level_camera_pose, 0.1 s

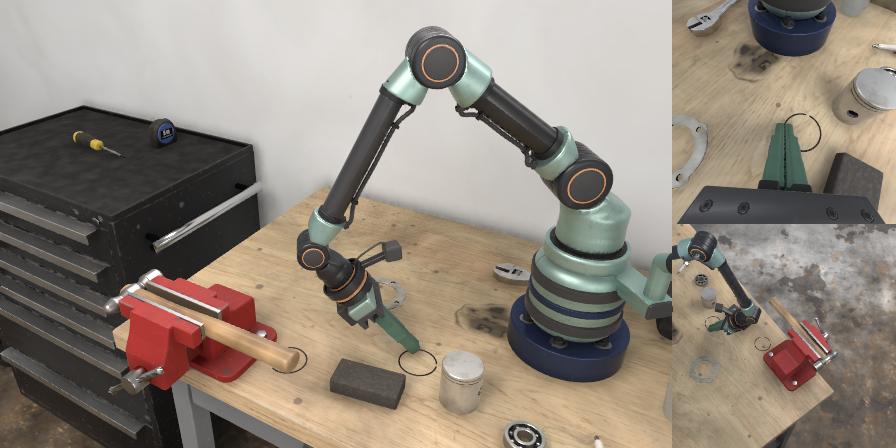R 113 603 702, 64 77 4, 5 1 -100, 0. Camera 618, 0 48 87, 100 1 0
R528651426564577504505501400000

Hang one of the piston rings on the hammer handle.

R529647426564577504506501400000
